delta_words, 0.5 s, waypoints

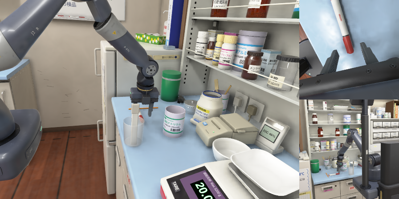R -7 384 771, -4 98 17, 97 0 23, 54. Camera 425, 2 38 93, 100 -6 0

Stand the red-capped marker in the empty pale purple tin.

R left 2 down 26 away 2 tipaway 0 close 45
